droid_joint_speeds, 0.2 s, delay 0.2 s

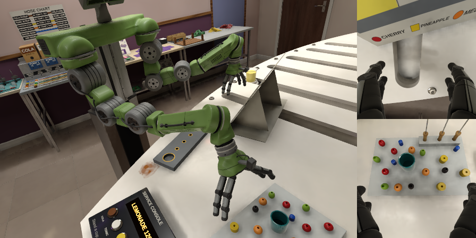R joints -2 33 46 29 140 97 -99, 765 -221 64, 47 -17 -87, -33 -94 0, 126, tips 18 -101 127, 18 101 129, -18 102 129, -18 -101 130. L joints 34 -6 96 28 74 -164 114, 447 442 82, 0 0 -100, -28 -96 0, 126, tips 18 74 147, 18 -74 147, -18 -74 147, -18 74 147. Torso joints 667. Base. Camera 881 -604 595, -55 65 -52, 80 58 -14

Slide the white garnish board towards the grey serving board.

[0.04, 0.47, -0.49, -0.22, -0.02, -0.24, 0.38, 0.00, 0.000, 0.030, 0.020, 0.000, -0.043, 0.032, 0.000, -0.044, 0.030, 0.000, 0.043, 0.032, 0.00, 0.00, 0.00, 0.00, 0.00, 0.00, 0.00, 0.00, 0.000, 0.000, 0.000, 0.000, 0.000, 0.000, 0.000, 0.000, 0.000, 0.000, 0.000, 0.000, 0.000, 0.000, 0.000, 0.00]
